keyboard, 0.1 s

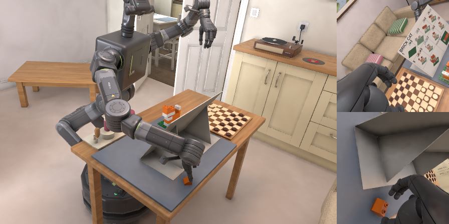R 144 725 800, 24 97 3, -11 0 99, 46, tips 15 17 125, 24 77 126, 6 77 126, -10 40 66, -21 39 60. L 225 358 1430, 0 100 -1, -38 1 92, 46, tips 15 -16 124, 24 -77 125, 6 -77 125, -10 -40 66, -21 -39 60. Base. Camera 785, 4 49 87, 100 -8 0

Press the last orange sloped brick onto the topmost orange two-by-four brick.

R> f8
